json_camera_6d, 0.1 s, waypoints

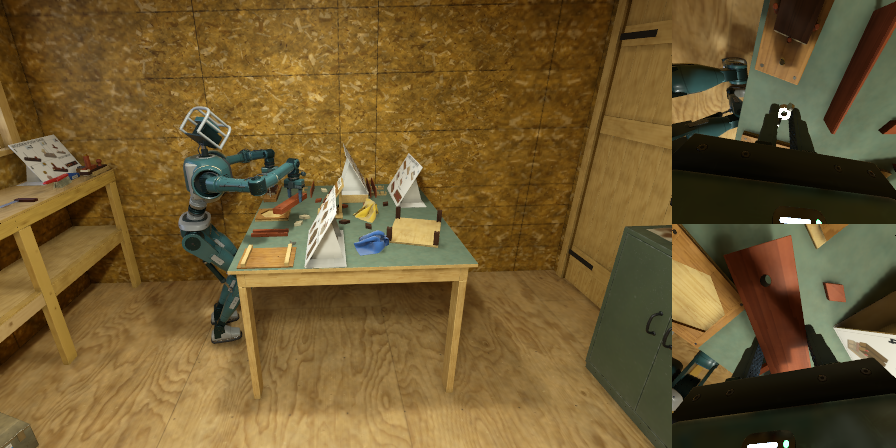R -233 -140 2148, 2 93 37, 93 12 -36, 55. L -434 -265 2512, 2 92 38, 99 -7 13, 16. Base. Camera 839, -2 -92 -38
{"right": {"position": [-0.233, -0.140, 2.148], "rotation": [0.374, -0.356, 0.857, 0.927, 0.119, -0.355], "gripper": 0.055}, "left": {"position": [-0.434, -0.265, 2.512], "rotation": [-0.145, -0.374, 0.916, 0.989, -0.072, 0.127], "gripper": 0.016}, "base": [0.000, 0.000, 0.000]}

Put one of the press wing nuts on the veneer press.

{"right": {"position": [-0.234, -0.141, 2.146], "rotation": [0.373, -0.362, 0.855, 0.928, 0.118, -0.355], "gripper": 0.045}, "left": {"position": [-0.434, -0.265, 2.512], "rotation": [-0.145, -0.376, 0.915, 0.989, -0.072, 0.127], "gripper": 0.000}, "base": [0.004, 0.005, 0.050]}
